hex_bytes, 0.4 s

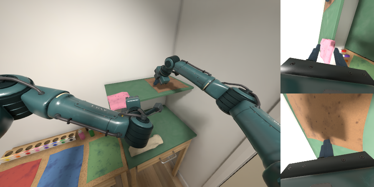R 109 272 614, -28 80 53, 31 59 -74, 0. L -37 259 352, -16 29 94, 11 95 -28, 45. Base. Head -12 30. Camera 1460, 0 50 87, 100 0 0

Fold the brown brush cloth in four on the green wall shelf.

8138228307F9823806FFF8428237EA8317FB81A963800800800800800
